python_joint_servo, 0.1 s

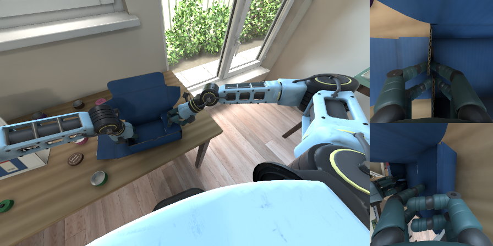R joints 81 61 -100 117 -86 37 -37, 446 -90 64, 20 63 -75, -1 -76 -65, 0, tips 19 -20 131, 19 -21 85, -19 -21 84, -19 -23 132. L joints 93 40 -110 114 -112 68 -12, 460 119 32, 27 -1 -96, -3 -100 0, 0, tips 19 3 131, 19 -11 126, -19 -3 124, -19 10 131. Torso joints 587. Base. Head -20 55. Camera 116 -27 536, 54 -20 -82, -35 -94 0
right.servo_j([1.410, 1.069, -1.738, 2.048, -1.499, 0.646, -0.646])
right.gripper.move(0.000)
right.move_thumb(0.019, -0.020, 0.131)
right.move_index(0.019, -0.021, 0.085)
right.move_middle(-0.019, -0.021, 0.084)
right.move_ring(-0.019, -0.023, 0.132)
left.servo_j([1.620, 0.706, -1.919, 1.995, -1.949, 1.195, -0.214])
left.gripper.move(0.000)
left.move_thumb(0.019, 0.003, 0.131)
left.move_index(0.019, -0.011, 0.126)
left.move_middle(-0.019, -0.003, 0.124)
left.move_ring(-0.019, 0.010, 0.131)
torso.move(0.587)
base.move(0.000, 0.000, 0.000)
head.move(-0.355, 0.965)

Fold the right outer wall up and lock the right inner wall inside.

right.servo_j([1.472, 0.980, -1.780, 2.043, -1.655, 0.742, -0.458])
right.move_thumb(0.019, -0.019, 0.131)
right.move_ring(-0.019, -0.020, 0.131)
left.servo_j([1.610, 0.695, -1.936, 1.973, -1.948, 1.181, -0.219])
left.move_thumb(0.019, -0.009, 0.125)
left.move_index(0.019, 0.003, 0.120)
left.move_middle(-0.019, 0.008, 0.118)
left.move_ring(-0.019, -0.003, 0.125)
torso.move(0.585)
